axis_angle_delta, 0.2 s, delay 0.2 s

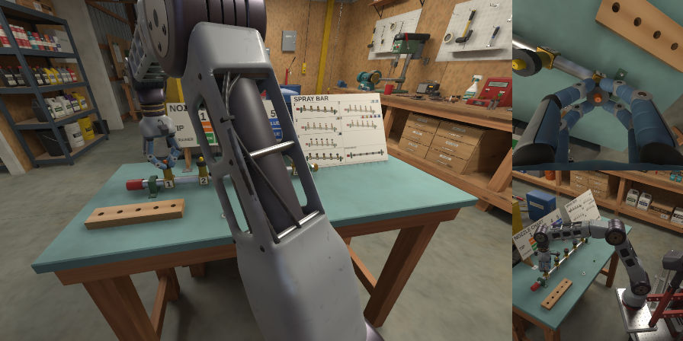R 907 -94 99, 0 0 -100, 13 99 0, 5, tips 19 -11 145, 18 11 145, -18 14 145, -18 -13 145. Base. Head -47 27. Camera 312 123 366, 61 -65 -46, -73 -68 0

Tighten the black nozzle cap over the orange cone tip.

position: 0.1 -0.1 0.1; rotation: 0.00 0.00 -1.00 52.0; gripper: 0.0; thumb: -0.1 1.0 -0.5; index: 0.0 -1.5 -0.7; middle: 0.0 -1.6 -0.7; ring: 0.0 1.5 -0.7
base: 0.0 0.0 0.0
